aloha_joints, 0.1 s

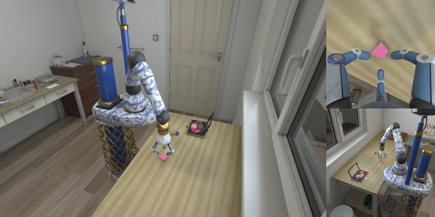R joints 54 38 19 116 -23 29 59, 383 -253 53, 0 0 -100, 22 -98 0, 51, tips 0 -33 134, 30 17 134, -29 17 134. Torso joints 547. Base. Camera 670 -980 809, -32 80 -50, 93 36 0
[0.935, 0.666, 0.324, 2.028, -0.407, 0.510, 1.037, 0.36, 0.000, -0.033, 0.134, 0.030, 0.017, 0.134, -0.029, 0.017, 0.134, 0.547, 0.000, 0.000, 0.000]

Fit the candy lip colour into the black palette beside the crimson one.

[0.922, 0.684, 0.305, 2.024, -0.417, 0.489, 1.048, 0.36, 0.000, -0.033, 0.134, 0.030, 0.017, 0.134, -0.028, 0.018, 0.134, 0.547, 0.000, 0.000, 0.000]
